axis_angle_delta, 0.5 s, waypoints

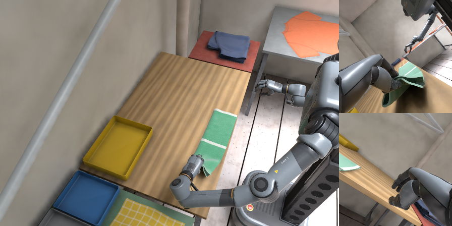R 343 -318 78, 64 1 -77, 77 2 64, 23, tips 17 27 124, 25 67 124, 6 67 125, -14 67 121. L 486 320 88, -2 -62 -78, 2 78 -62, 2, tips 17 -34 125, 24 -52 125, 6 -51 125, -13 -48 121. Base. Camera 327 991 1234, 29 -59 -75, -90 -43 0

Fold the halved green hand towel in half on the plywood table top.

right position: 0.0 0.0 0.0; gripper: 2.3; thumb: 0.0 0.0 0.0; index: 0.0 0.0 0.0; middle: 0.0 0.0 0.0; ring: 0.0 0.0 0.0
left position: -0.1 -3.7 4.7; rotation: 0.99 0.09 0.07 10.4; gripper: 0.0; thumb: 0.4 -3.3 -1.4; index: -0.2 1.9 -0.9; middle: 0.0 0.9 -0.5; ring: 0.0 0.0 0.0
base: 0.0 0.0 0.0
